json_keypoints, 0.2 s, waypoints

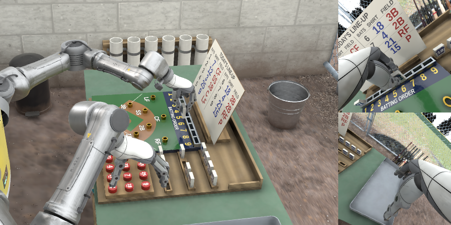R 494 -301 1190, 0 0 -100, 100 0 0, 104, tips 9 -10 133, 25 112 135, 7 113 135, -11 113 131. L 753 300 973, 7 4 -100, -100 0 -7, 7, tips 17 -39 134, 26 -61 136, 6 -62 135, -11 -47 60. Base. Camera 364 -1216 2039, 18 80 -57, 98 -18 5
{"right": {"points": [494.2, -301.2, 1310.3, 432.1, -301.1, 1190.4, 555.8, -301.1, 1190.2], "thumb": [8.8, -10.0, 133.1], "index": [24.9, 112.2, 134.9], "middle": [6.5, 112.7, 135.3], "ring": [-11.4, 113.1, 131.4]}, "left": {"points": [743.6, 295.8, 1092.8, 739.3, 300.4, 972.2, 765.8, 300.5, 974.2], "thumb": [16.6, -39.0, 134.4], "index": [26.1, -61.5, 136.0], "middle": [6.4, -62.2, 134.9], "ring": [-10.7, -46.9, 60.1]}, "base": [0.0, 0.0, 0.000]}

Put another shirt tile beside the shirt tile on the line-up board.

{"right": {"points": [494.2, -301.0, 1309.8, 432.2, -301.0, 1189.8, 555.9, -301.0, 1189.7]}, "left": {"points": [749.8, 349.6, 1091.4, 751.3, 355.4, 971.2, 771.2, 355.5, 973.1], "thumb": [17.6, -61.1, 126.4], "index": [23.1, -49.3, 131.2], "middle": [5.8, -53.9, 130.6], "ring": [-10.7, -46.2, 60.4]}}
